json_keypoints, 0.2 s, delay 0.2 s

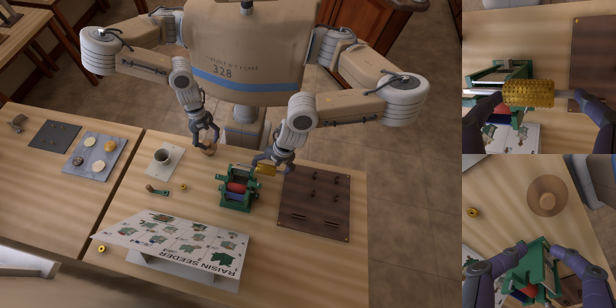R 287 -76 144, 15 21 -97, -82 58 0, 28, tips 0 -23 146, 0 22 146. L 347 167 166, -1 -14 -99, -2 99 -14, 91, tips 0 54 146, 0 -54 147. Base. Camera 706 153 913, -45 -16 -88, -26 97 -4
{"right": {"points": [269.4, -101.3, 259.8, 306.7, -90.3, 143.7, 267.2, -62.6, 143.7], "thumb": [0.0, -22.6, 146.2], "index": [0.0, 22.2, 146.2]}, "left": {"points": [347.2, 182.9, 284.8, 345.6, 221.6, 158.4, 347.5, 111.6, 173.4], "thumb": [0.0, 53.6, 146.2], "index": [0.0, -54.0, 147.0]}, "base": [0.0, 0.0, 0.000]}

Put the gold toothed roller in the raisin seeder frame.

{"right": {"points": [269.4, -102.5, 259.7, 306.7, -91.5, 143.7, 267.1, -63.7, 143.7], "thumb": [0.0, -22.8, 146.2], "index": [0.0, 22.3, 146.1]}, "left": {"points": [373.6, 105.3, 277.2, 372.9, 135.5, 151.5, 374.5, 40.5, 165.4], "thumb": [0.0, 29.8, 144.5], "index": [0.0, -17.5, 143.1]}}
